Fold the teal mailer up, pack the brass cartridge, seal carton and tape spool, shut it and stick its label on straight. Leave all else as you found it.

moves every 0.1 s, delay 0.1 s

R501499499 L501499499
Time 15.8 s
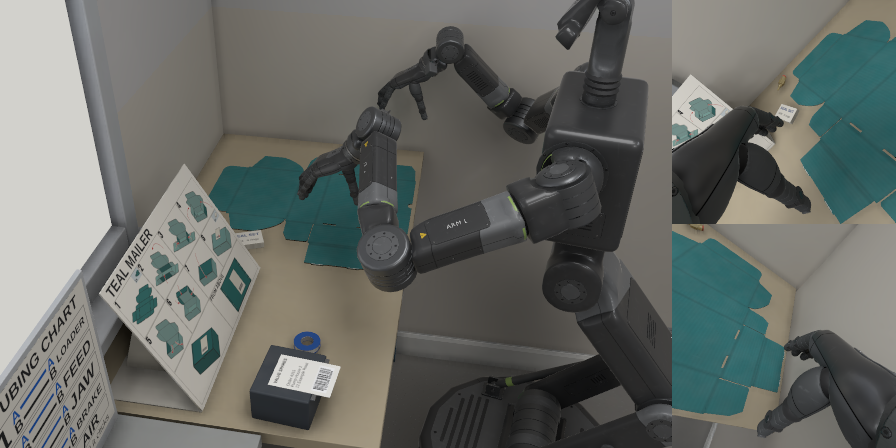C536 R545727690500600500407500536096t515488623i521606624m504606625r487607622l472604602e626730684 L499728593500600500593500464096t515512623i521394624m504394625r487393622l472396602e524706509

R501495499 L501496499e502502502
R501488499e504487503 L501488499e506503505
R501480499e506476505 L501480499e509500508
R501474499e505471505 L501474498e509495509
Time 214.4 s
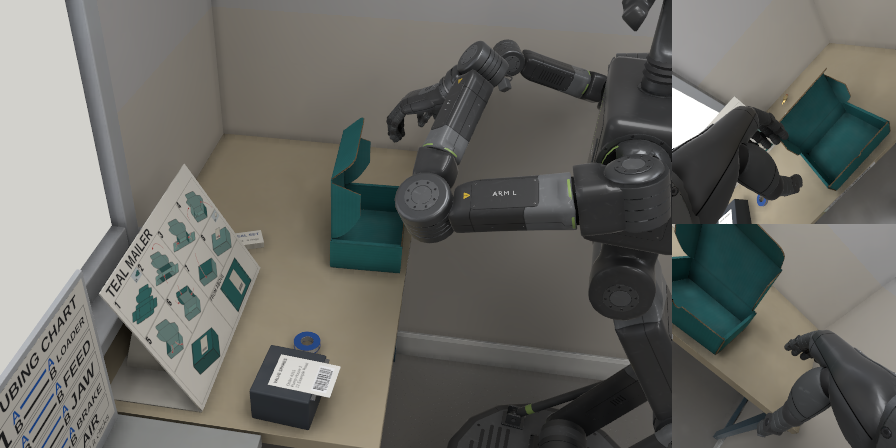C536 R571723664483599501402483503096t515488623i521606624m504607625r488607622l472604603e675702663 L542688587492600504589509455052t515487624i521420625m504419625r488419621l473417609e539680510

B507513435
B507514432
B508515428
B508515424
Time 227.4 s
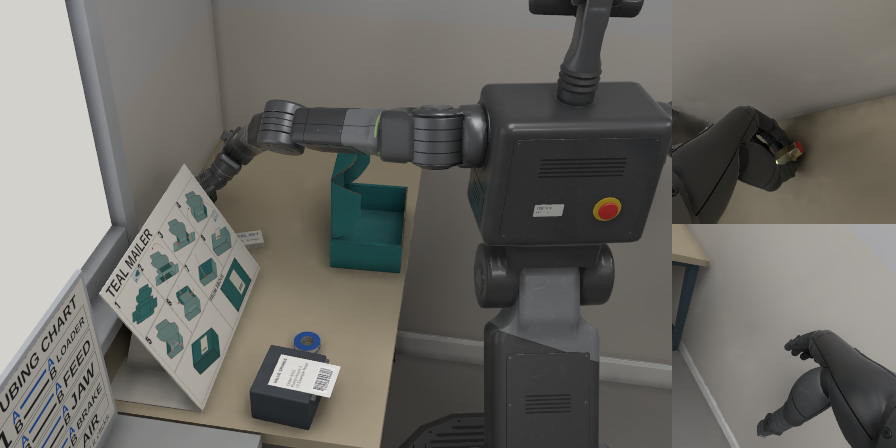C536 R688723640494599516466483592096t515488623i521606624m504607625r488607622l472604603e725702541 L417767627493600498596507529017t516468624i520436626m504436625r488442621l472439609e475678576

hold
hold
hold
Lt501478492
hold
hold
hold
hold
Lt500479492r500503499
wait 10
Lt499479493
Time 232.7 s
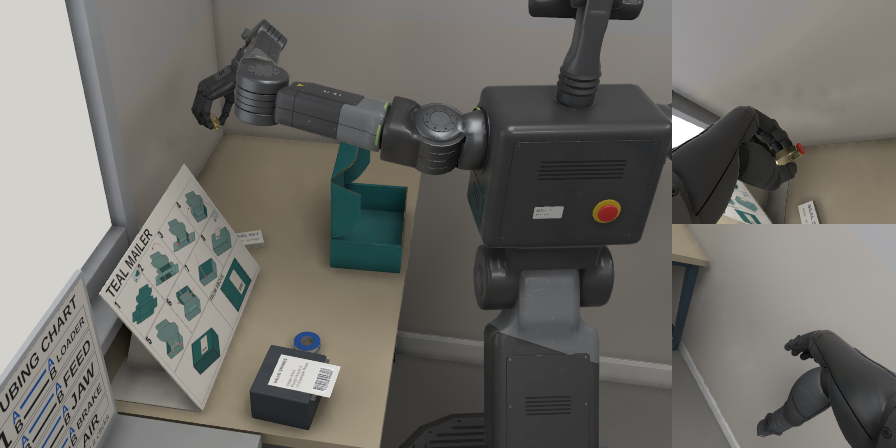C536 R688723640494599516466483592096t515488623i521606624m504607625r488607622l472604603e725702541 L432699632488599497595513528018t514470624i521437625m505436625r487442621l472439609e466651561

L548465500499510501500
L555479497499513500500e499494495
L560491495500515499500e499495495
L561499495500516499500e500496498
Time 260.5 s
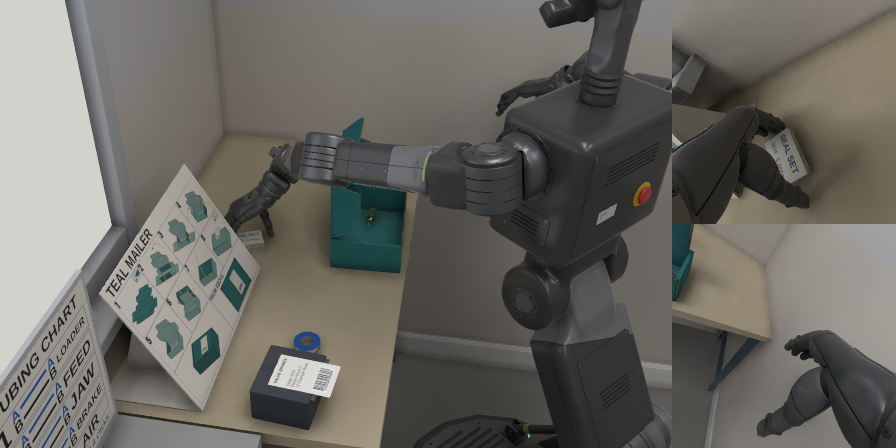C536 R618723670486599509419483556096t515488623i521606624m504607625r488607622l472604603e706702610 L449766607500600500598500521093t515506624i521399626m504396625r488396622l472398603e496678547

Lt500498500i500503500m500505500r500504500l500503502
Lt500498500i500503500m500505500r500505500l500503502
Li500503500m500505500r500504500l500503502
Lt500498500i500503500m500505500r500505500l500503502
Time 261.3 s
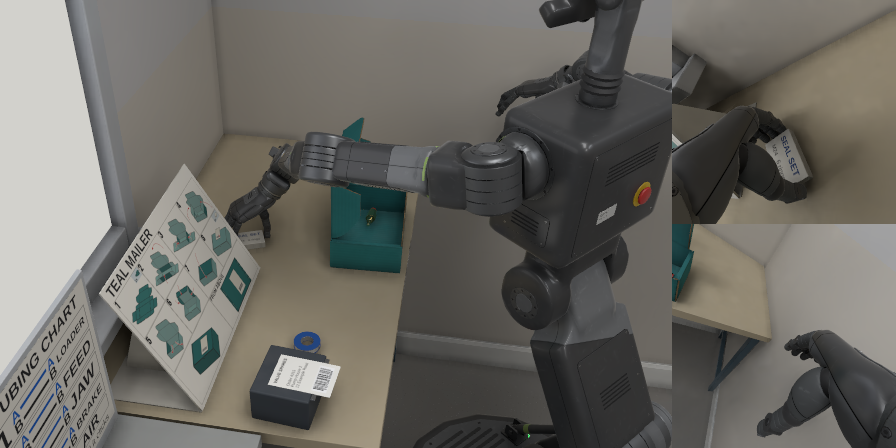C536 R618723670486599509419483556096t515488623i521606624m504607625r488607622l472604603e706702610 L449766607500600500598500521075t515499625i521408626m504409625r488408622l472406607e496678547

Lt500503500i500503500m501500500r500505500l500505501
Li500503500m500499500r500505500l500505501
Li500503500r500499500l500505500
Lt500502500i500503500l500505500
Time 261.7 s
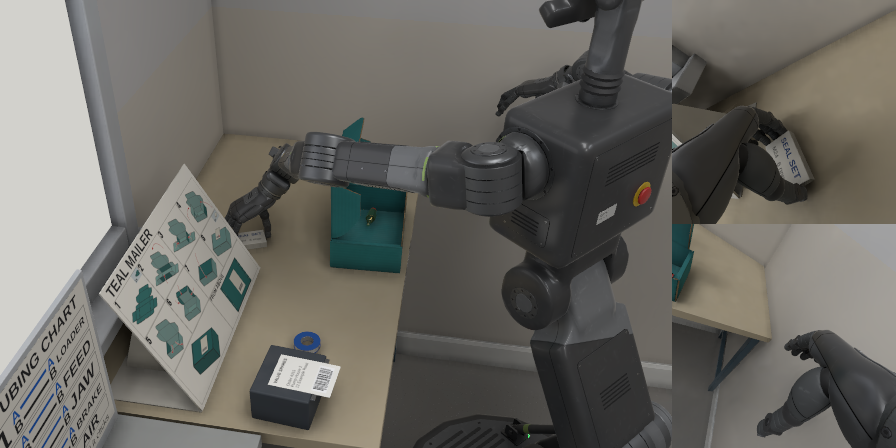C536 R618723670486599509419483556096t515488623i521606624m504607625r488607622l472604603e706702610 L449766607500600500598500521075t515501625i521412626m504411625r488413622l472412609e496678547

Li500503500l500504500
Lt500502500i500503500l500505500
Li500503500l500505500
Lt500501500i500503500l500504500
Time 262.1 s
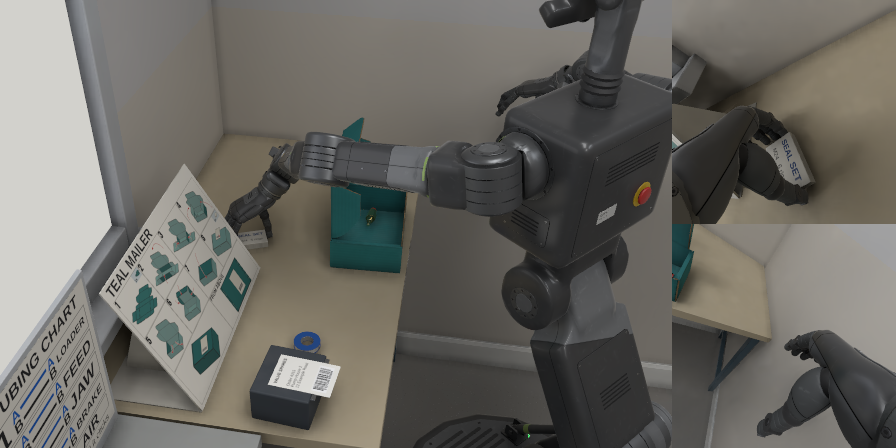C536 R618723670486599509419483556096t515488623i521606624m504607625r488607622l472604603e706702610 L449766607500600500598500521077t515504625i521415626m504410625r488411622l472420609e496678547

Lt500501500i500504500l500505500
Lt500492502i500502500m500502500r500501500l500494500
Lt501481502i500507499m500505499r500502500
Lt501471501i500512499m500507499r500503500
Lt501476501i500514499r500503500
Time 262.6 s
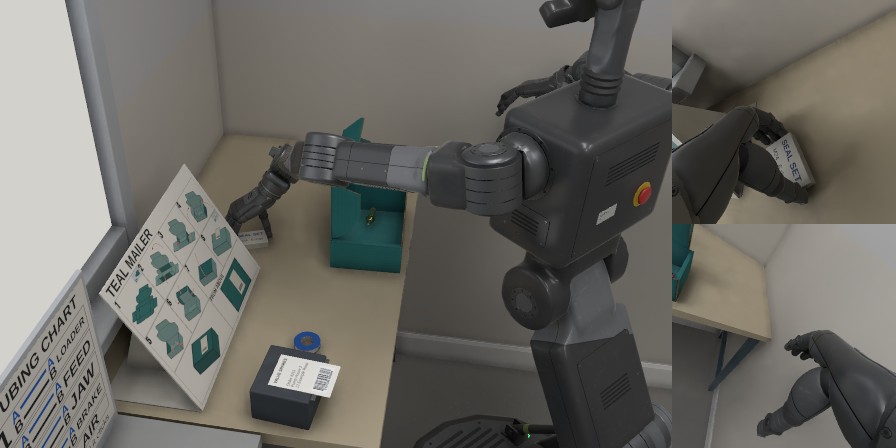C536 R618723670486599509419483556096t515488623i521606624m504607625r488607622l472604603e706702610 L449766607500600500598500521073t515502626i521416626m504412625r488412622l472418609e496678547

Lt501478500i500519498m500506500r500504500
hold
hold
Li499517498
hold
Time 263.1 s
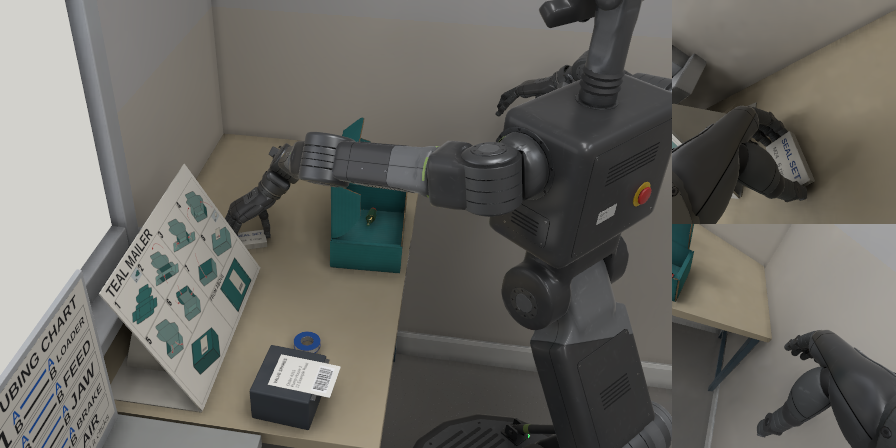C536 R618723670486599509419483556096t515488623i521606624m504607625r488607622l472604603e706702610 L449766607500600500598500521069t515499626i521416625m504415625r488415622l472416609e496678547

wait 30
L500487499
L501474499e491479495
L504463499e489470494
L508457500
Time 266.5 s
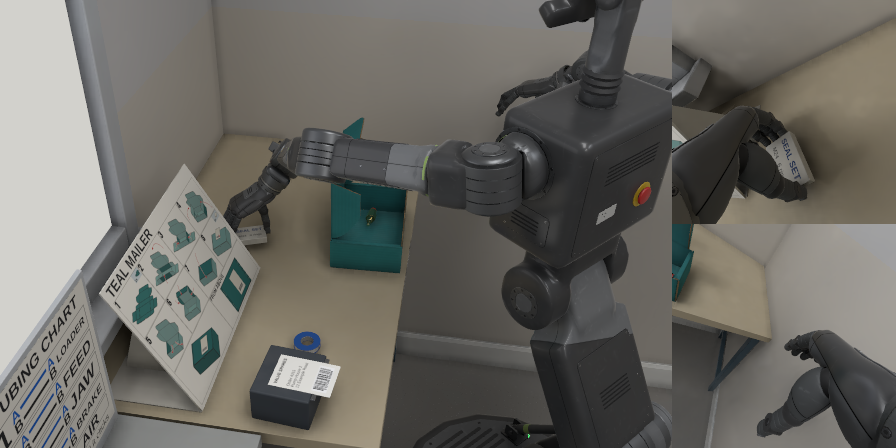C536 R618723670486599509419483556096t515488623i521606624m504607625r488607622l472604603e706702610 L449761607499600500598501521069t515500626i521416625m504415625r488415622l472416609e494674546

L510451501
L511447501t500478500m501504499r500503500
L513443502500500500500e495465492
L515440503499500501500e499463494
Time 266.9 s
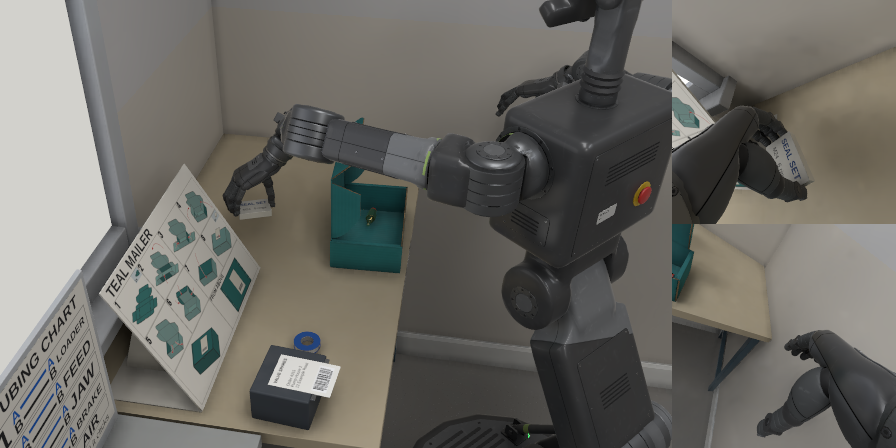C536 R618723670486599509419483556096t515488623i521606624m504607625r488607622l472604603e706702610 L453741607499600500598501521069t515500625i521416625m504415625r488415622l472416609e490660541

L516439503499500502500e501466496
L517440502499500502500e503468496
L517436502499500502500e505466497
L519438502499500502500e507468498
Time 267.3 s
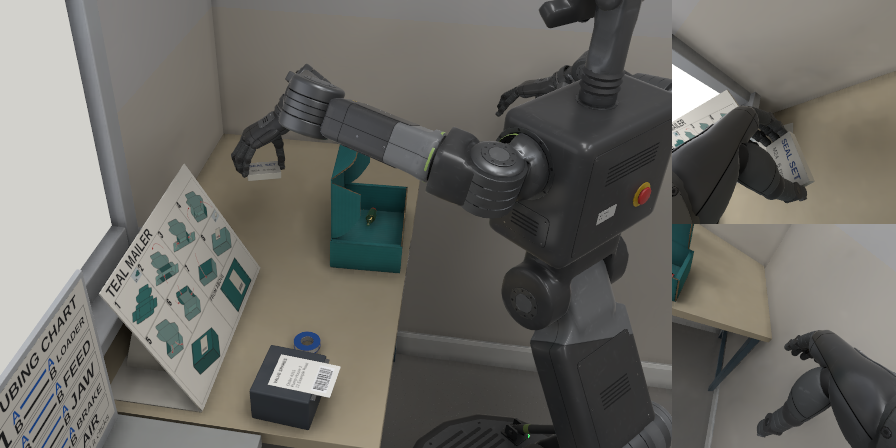C536 R618723670486599510419483556096t515488623i521606624m504607625r488607622l472604603e706702610 L459716609496600500598504521069t514500625i521416625m504415625r488415622l472416609e490645538

L524441501500503502500e507468495
L532448498499507502500e507470492
L543459492499512502500e504473486
L553473488500517501500e502478484
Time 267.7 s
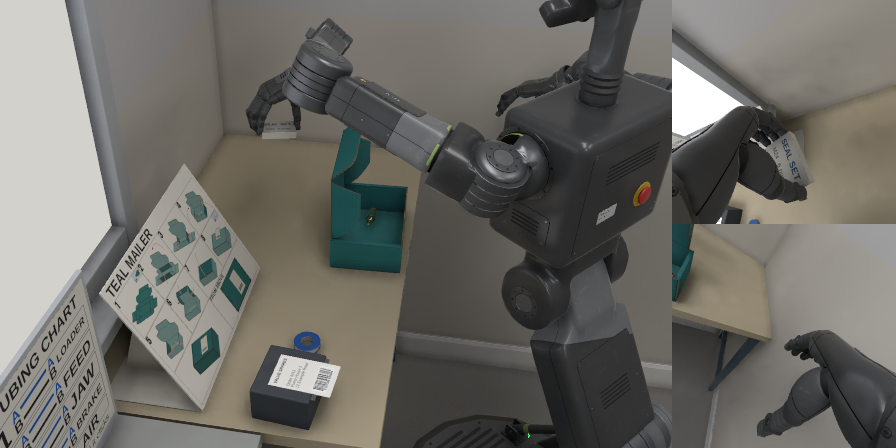C536 R618723670486599509419483556096t515488623i521606624m504607625r488607622l472604603e706702610 L470691610493600499598507516069t514500625i521416625m504415625r488415622l472416609e493631536

L558488485500520500500
L561499483500522500500
L561504483500523500500
L560504484499523499500e502492495
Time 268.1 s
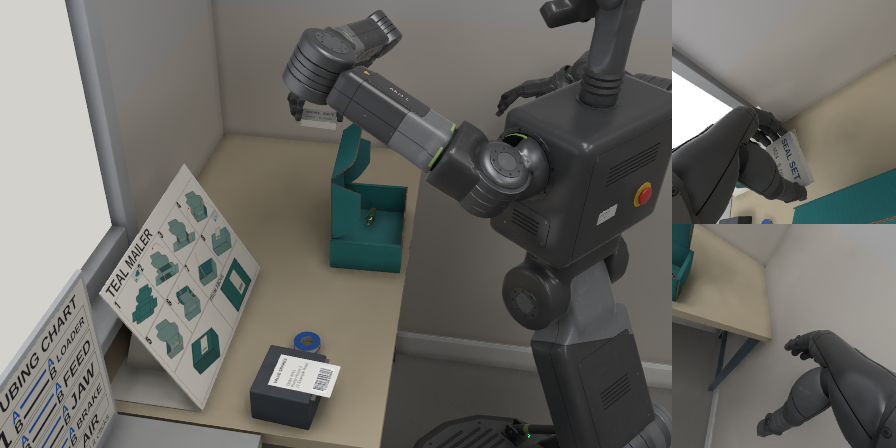C536 R618723670486599509419483556096t515488623i521606624m504607625r488607622l472604603e706702610 L494684604490600502599510488069t514500625i521416625m504415625r488415622l472416609e493624529

L561504484499524499500e505491500
L561505484500523499500e506493504
L561505484500523499500e508493509
L558505485499522499500e509494513
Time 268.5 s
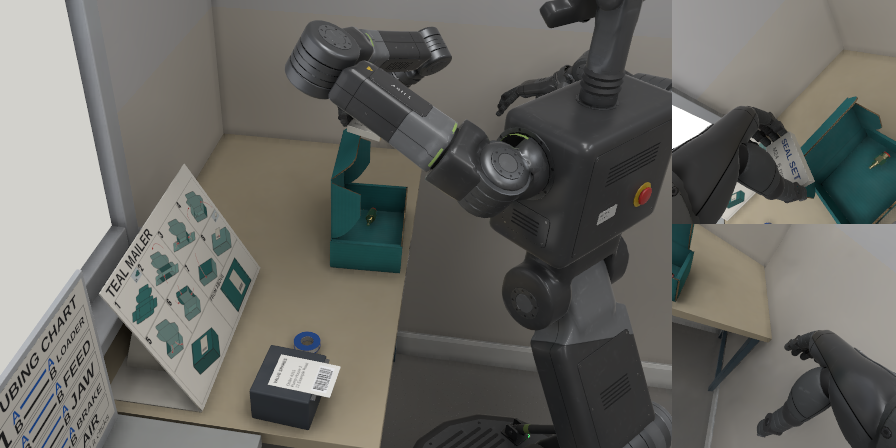C536 R618723670486599510419483556096t515488623i521606624m504607625r488607622l472604603e706702610 L520686598491599504589510456069t514500625i521416625m504415625r488415622l472416609e494621529

L536503490499514499500e506496509
hold
L500500499500501498500
L499500500
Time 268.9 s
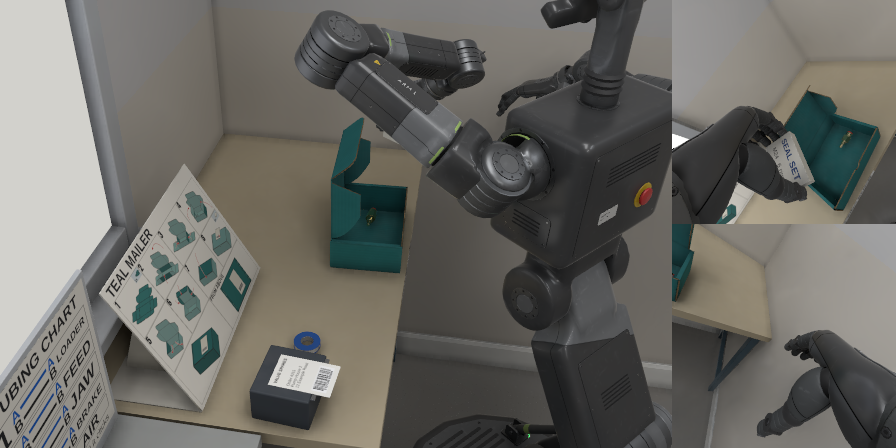C536 R619723670486599510419483556096t515488623i521606624m504607625r488607622l472604603e706702610 L537688594492600505578510438069t514500625i521416625m504415625r488415622l472416609e497619532

Lt502478501m500503500
B499497506
B497490519
B495480536
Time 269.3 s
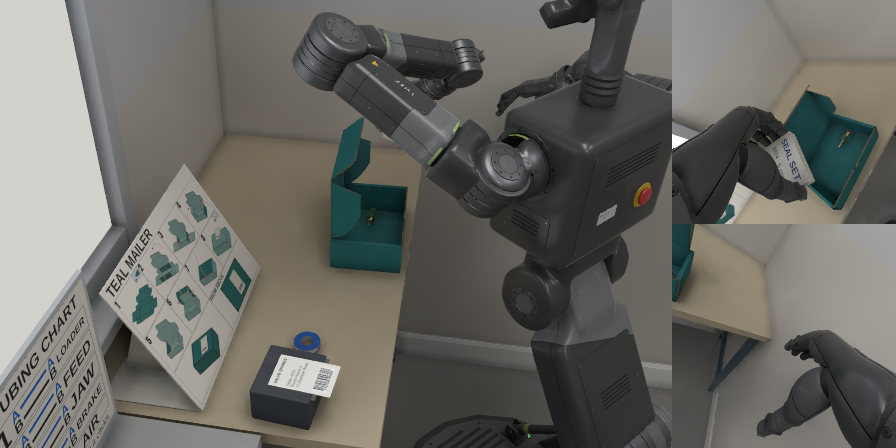C536 R618723670486599510418483555096t515488623i521606624m504607625r488607622l472604603e706702611 L536688593493600505578509438069t515500625i521416625m504415625r488415622l472416609e497619531

B494472551
B493466562
B492464566
B492464565
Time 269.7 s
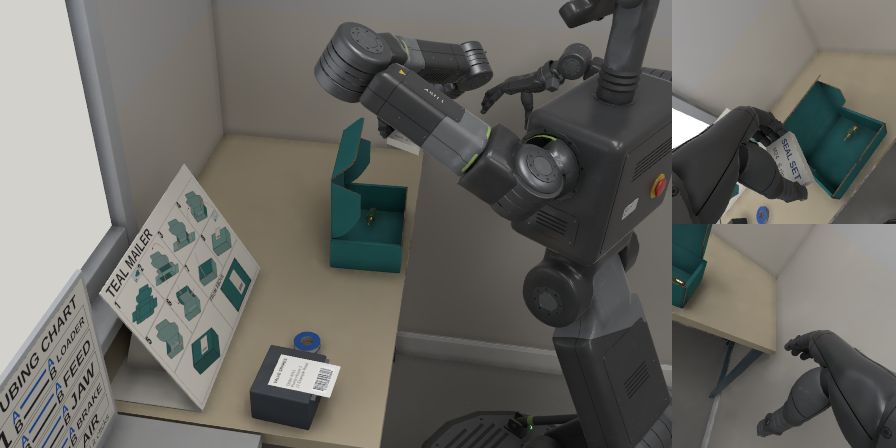C536 R607723676485599507410483541096t515488623i521606624m504607625r488607622l472604603e703702636 L539688587492600504587509452069t515500625i521416625m504415625r488415622l472416609e513619518

B493467561
B494473552
B496481537
B498489520
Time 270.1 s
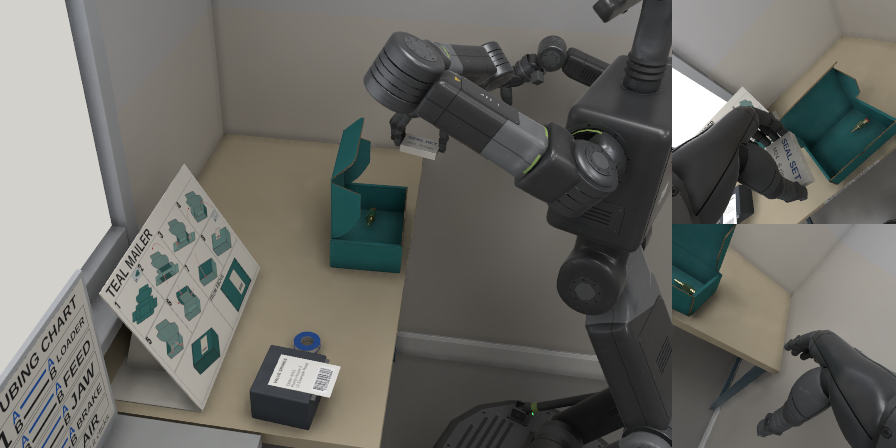C536 R596723680483599504405483526096t515488623i521606624m504607625r488607622l472604603e697702652 L544688582492600503594509467069t515500625i521416625m504415625r488415622l472416609e525619510

L497500497t500478500i499516499r501503500
hold
hold
hold
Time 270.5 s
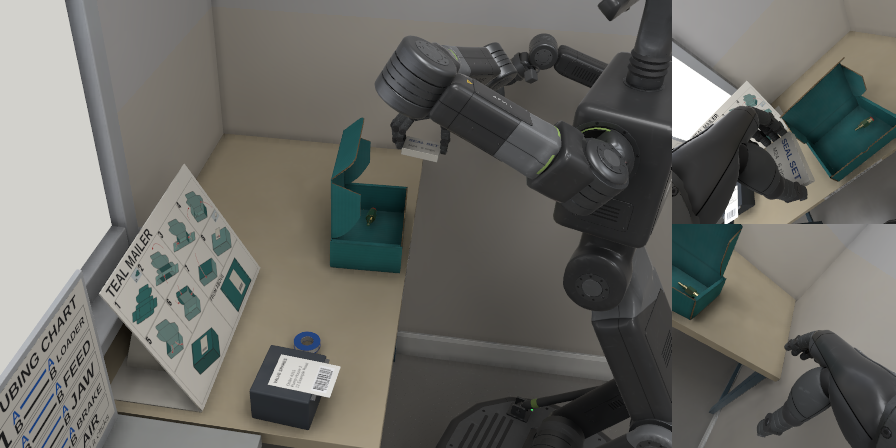C536 R592723680484599504404483523096t515488623i521606624m504607625r488607622l472604603e696702657 L543688580492600503595509470069t515500625i521416626m504415625r488415622l472416609e529619507

hold
hold
hold
hold
